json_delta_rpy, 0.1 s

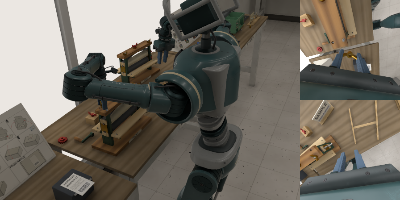R 394 -320 306, 17 0 -99, -36 -93 -6, 28. L 441 141 278, 0 0 -100, -88 47 0, 39. Base. Camera -362 1021 986, 46 -73 -51, -86 -51 -5

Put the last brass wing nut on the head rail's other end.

{"left": {"position": {"x": 2.9, "y": 0.1, "z": -2.8}, "rotation": {"roll": 0.1, "pitch": -0.2, "yaw": 5.8}, "grip": 0.26}}
